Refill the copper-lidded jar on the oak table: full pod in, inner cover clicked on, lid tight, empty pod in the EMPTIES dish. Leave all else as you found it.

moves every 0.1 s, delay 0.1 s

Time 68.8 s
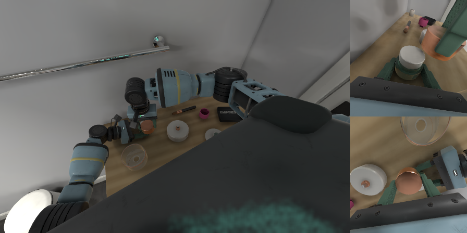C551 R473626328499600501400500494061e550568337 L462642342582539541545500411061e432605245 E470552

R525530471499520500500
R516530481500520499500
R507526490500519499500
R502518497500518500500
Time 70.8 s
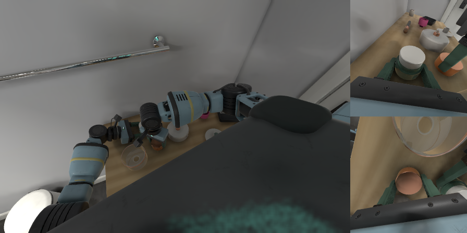C551 R480641319500600500408500538069e556579334 L462642342582539541545500411061e432605245 E470552

hold
hold
R500499500
R500497500500503500500
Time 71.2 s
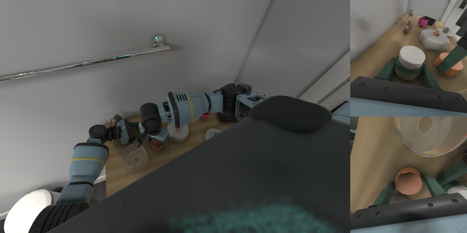C551 R480641319500600500407500538075e556579334 L462642342582539541545500411061e432605245 E470552

R500493501500508500500
R499486502500513500500
R496479505500516500500
R488475514500518500500e491488504
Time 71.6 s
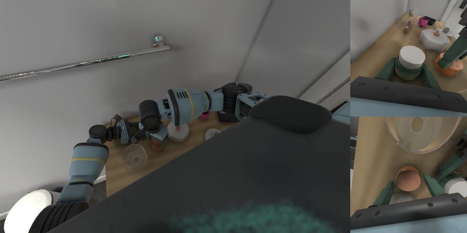C551 R480635320500600500415500553075e556577334 L462642342582539541545500411061e432605245 E470552

R480475523500519500491e484486504
R474481530500519500500e477489502
R471490534500519500500e473493499
R472498532500518500500e473495497
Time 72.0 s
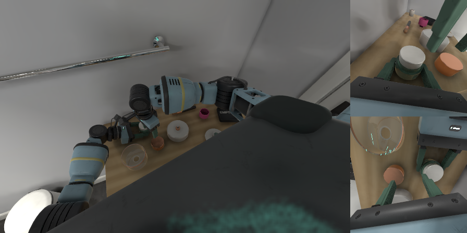C551 R469628332500600500434500575066e547573335 L462642342582539541545500411061e432605245 E470552

R477503527501518500500
R484508519501515501500
R491509511501511501500
R497507504500506500500
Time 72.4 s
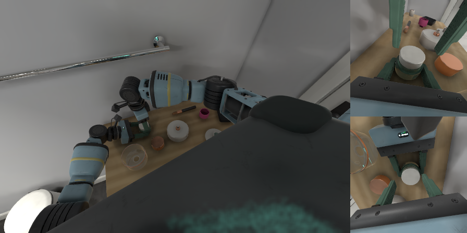C551 R462630340500600500452500588066e539573333 L462642342582539541545500411061e432605245 E470552

R499502501
hold
hold
hold
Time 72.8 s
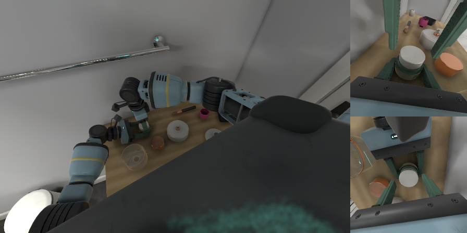C551 R462631340500600500453500588066e539573333 L462642342582539541545500411061e432605245 E470552

hold
hold
hold
hold
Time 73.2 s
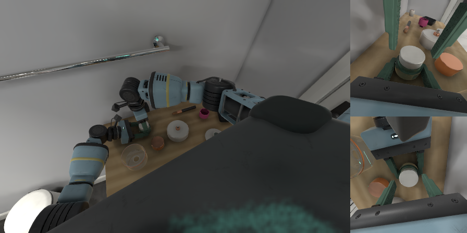C551 R462631340500600500453500588066e539573333 L462642342582539541545500411061e432605245 E470552

hold
hold
hold
hold
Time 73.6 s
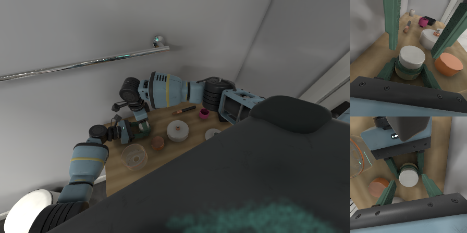C551 R462631340500600500453500588066e539573333 L462642342582539541545500411061e432605245 E470552

hold
hold
R499506500
R499511500
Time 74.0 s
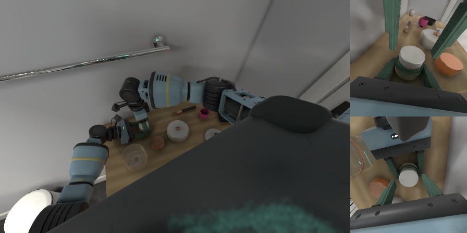C551 R461631340500600500453500588066e539573333 L462642342582539541545500411061e432605245 E470552

R499512500
R500509500
R500506500
hold
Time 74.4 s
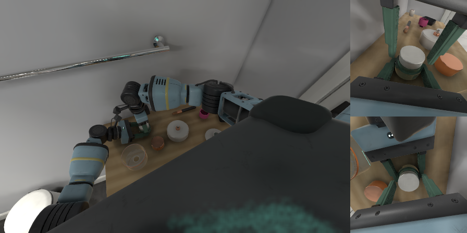C551 R461636340500600500453500588066e538575332 L462642342582539541545500411061e432605245 E470552

hold
R500500500500500500460
R500500500500500500460
R500500500500500500460
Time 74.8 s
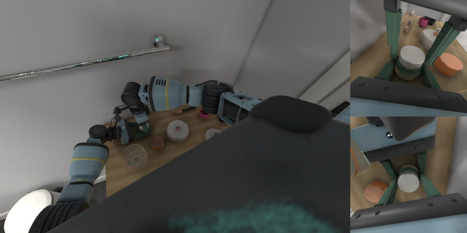C551 R461636340500600500453500588049e538575332 L462642342582539541545500411061e432605245 E470552

R500500500500500500490
R500500500500500500490
R500497500500500500490
R500494500
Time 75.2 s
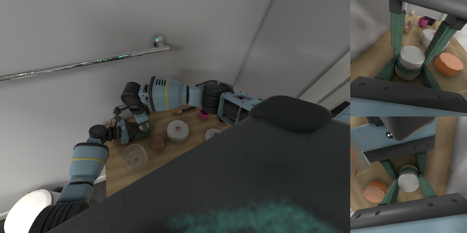C551 R461636340500600500453500588049e538575332 L462642342582539541545500411061e432605245 E470552

R500489500
R499485500
R500484500
R501487500500500500500
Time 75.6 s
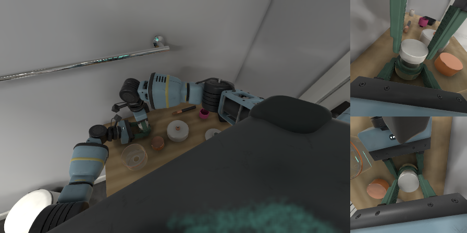C551 R461630340500600500453500588049e538573333 L462642342582539541545500411061e432605245 E470552

R500486500
R501486501
R510486506500501500500
R521490513500502500500
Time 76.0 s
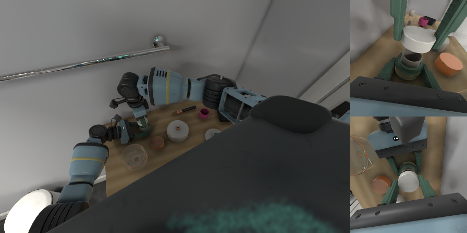C551 R463624341500600500454500589049e540571334 L462642342582539541545500411061e432605245 E470552

R532504520500503500500
R537520523500503500500
R532534519500503500500e528510500
R522540514500503500500
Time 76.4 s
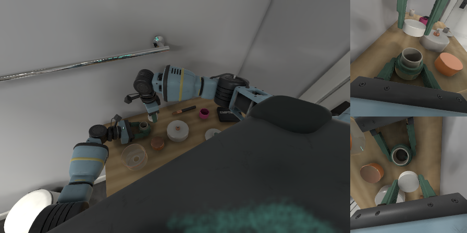C551 R476631350500600500458500591049e553573336 L462642342582539541545500411061e432605245 E470552

R511538507500503500500
R505530503500504500500
R501518501
R500510501500502500500
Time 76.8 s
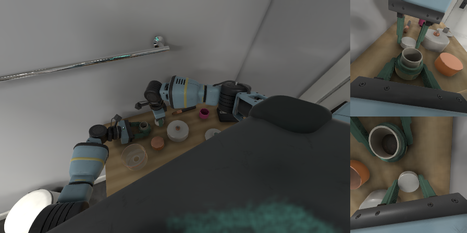C551 R480644352500600500462500592049e554578334 L462643342582539541545500411061e432605245 E470552

hold
hold
hold
hold
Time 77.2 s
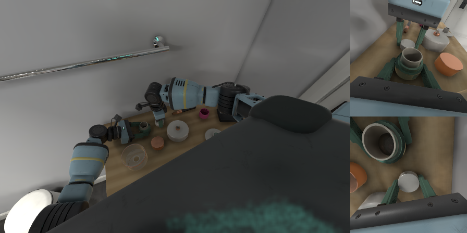C551 R479645353500600500463500593049e554578334 L462643342582539541545500411061e432605245 E470552

hold
hold
R500501499500500500517
hold
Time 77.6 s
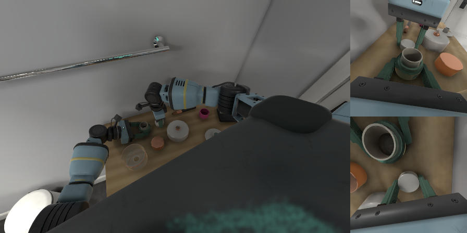C551 R479645352500600500463500593054e554579334 L462643342582539541545500411061e432605245 E470552

hold
hold
hold
R500498501
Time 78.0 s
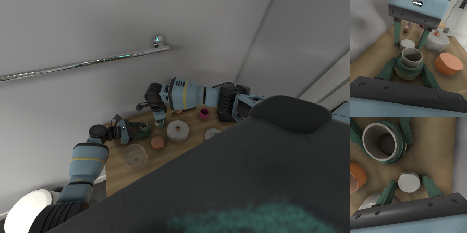C551 R479645352500600500463500593066e554579334 L462643342582539541545500411061e432605245 E470552

R500494501500499500500
R499486499500498500500
R496478497500497500500
R486472492501497500500
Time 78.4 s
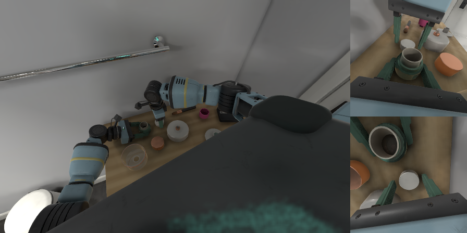C551 R479640352500600500460500592066e554577334 L462643342582539541545500411061e432605245 E470552

R474471484500497500490
R467478478500496500500
R467488479500496500500
R473498483500497500500e474497496
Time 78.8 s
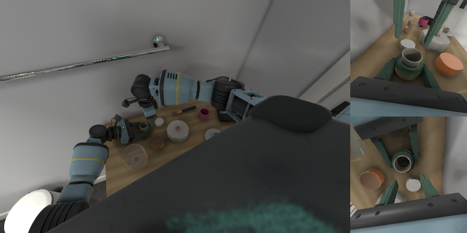C551 R467630344500600500455499590056e544574334 L462643342582539541545500411061e432605245 E470552

R481503488500498500500
R490504494
R496502498
hold
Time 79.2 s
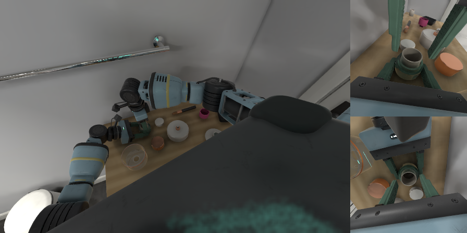C551 R461631341500600500454499589056e539573333 L462642342582539541545500411061e432605245 E470552

hold
hold
hold
hold
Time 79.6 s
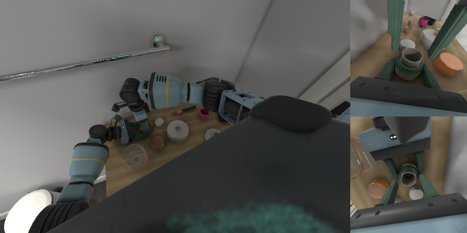C551 R461631340500600500454499589056e539573333 L462642342582539541545500411061e432605245 E470552

hold
hold
hold
hold
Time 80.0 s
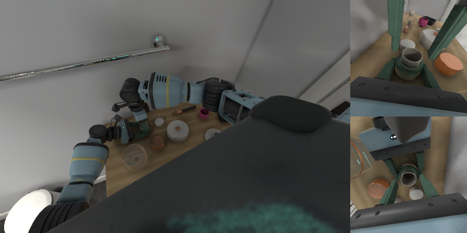C551 R461631340500600500454499589056e539573333 L462642342582539541545500411061e432605245 E470552

hold
hold
hold
hold
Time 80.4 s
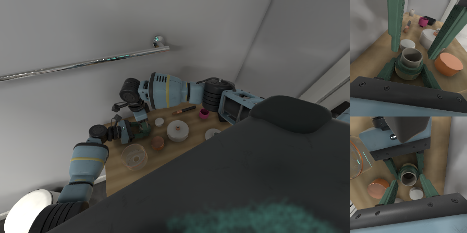C551 R461631340500600500454499589056e539573333 L462642342582539541545500411061e432605245 E470552

hold
R500505500
R500510500500500500497
R500511500
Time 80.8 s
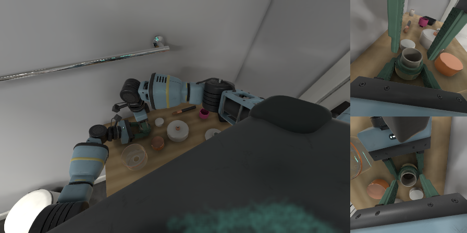C551 R461633341500600500454499589054e539574332 L462642342582539541545500411061e432605245 E470552

R500508500500500500497
R500505500500500500497
R500503500500500500497
R500501500500500500497
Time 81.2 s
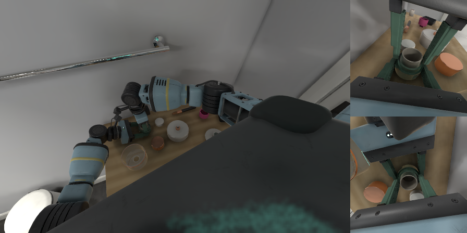C551 R461636340500600500454500589048e538576332 L462642342582539541545500411061e432605245 E470552

R500501500500500500497
R500500500500500500497
R500500500500500500497
R500500500500500500497
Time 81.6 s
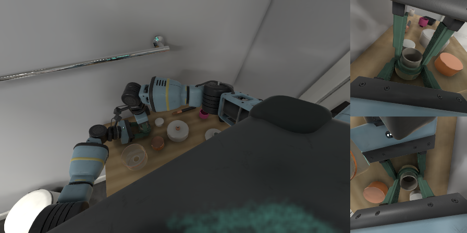C551 R461636340500600500454500589042e538576332 L462642342582539541545500411061e432605245 E470552

R500500500500500500497
R500500500500500500497
hold
R500499500500500500497
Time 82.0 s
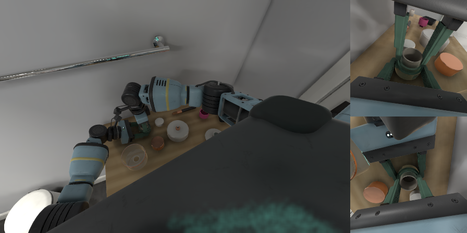C551 R461636340500600500454500589040e538576332 L462642342582539541545500411061e432605245 E470552

R500497500
R500493500
R500489500
R500486500
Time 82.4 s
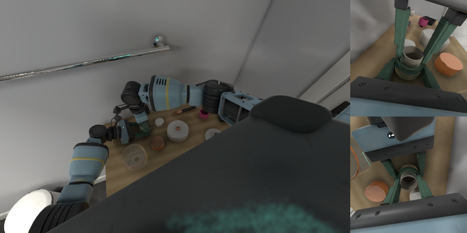C551 R461633340500600500454500589040e539575332 L462642342582539541545500411061e432605245 E470552

R500484500
R502482501
R515483503500502500500
R531485506500504500500
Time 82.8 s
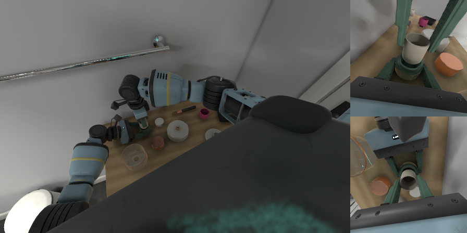C551 R464626341500600500455499589040e541572334 L462642342582539541545500411061e432605245 E470552

R546489509500507500500
R553492510500508500500e552495508
R556494510499509500500
R556495510499509499500
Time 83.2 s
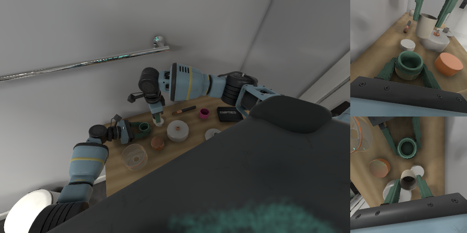C551 R485622346499600501465499594040e563570337 L462642342582539541545500411061e432605245 E470552

R556496510500509499500
R556496511500510500500
R556498511499510500500
R556498511499509500500
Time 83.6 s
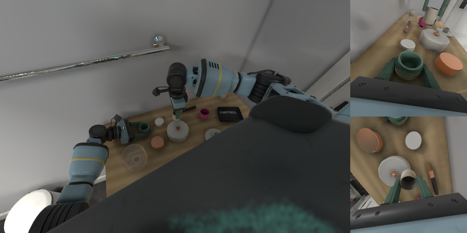C551 R509620351499600500479500598040e585568335 L462642342582539541545500411061e432605245 E470552

R557499511500509499500
R556500511500509499500
R556501511500509500500e544482480
R556501511500509500500e541480478
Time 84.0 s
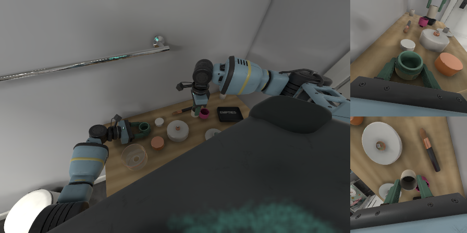C551 R533620356500600500492500600040e605562327 L462642342582539541545500411061e432605245 E470552

R556502510500510500500e538481476
R556504511500510500500e533482476
R556507511500509500500
R554508511500509500500
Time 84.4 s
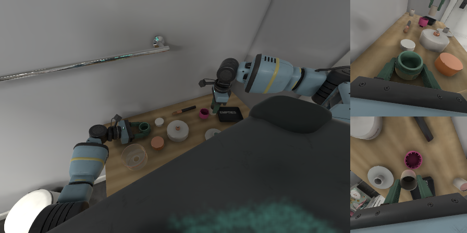C551 R557622361500600500506500600040e620554317 L462642342582539541545500411061e432605245 E470552

R547512509500509499500
R537514507500509499500
R523514504500508500500
R512512503500506500500
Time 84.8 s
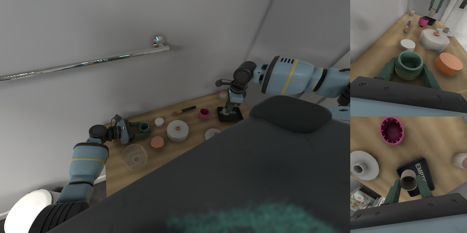C551 R573628364500600500519500598040e626550312 L462643342582539541545500411061e432605245 E470552

R505508501
hold
hold
hold
